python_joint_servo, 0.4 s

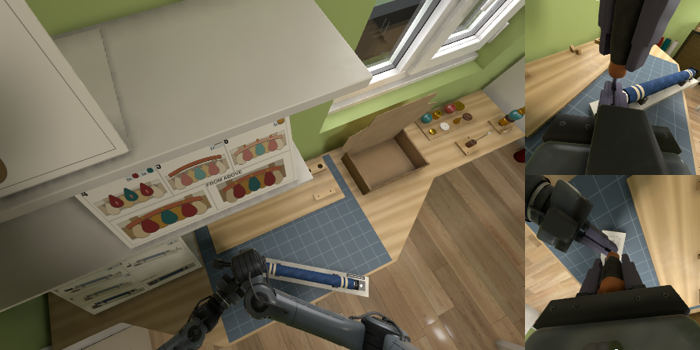R joints 0 8 -72 100 49 -93 105, 212 39 162, 0 1 -100, 99 13 0, 34. L joints -25 23 -49 76 14 36 6, 207 45 95, 73 -66 -20, -67 -74 0, 6. Torso joints 721. Base. Head 0 69. Camera 216 0 988, 36 0 -93, 0 -100 0
right.servo_j([0.000, 0.135, -1.249, 1.746, 0.859, -1.628, 1.834])
right.gripper.move(0.034)
left.servo_j([-0.431, 0.405, -0.849, 1.320, 0.236, 0.623, 0.099])
left.gripper.move(0.006)
torso.move(0.721)
base.move(0.000, 0.000, 0.000)
head.move(0.001, 1.200)

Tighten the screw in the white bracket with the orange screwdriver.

right.servo_j([0.027, 0.124, -1.290, 1.723, 0.966, -1.641, 2.001])
right.gripper.move(0.029)
left.servo_j([-0.432, 0.406, -0.850, 1.320, 0.238, 0.624, 0.096])
left.gripper.move(0.007)
head.move(-0.001, 1.199)
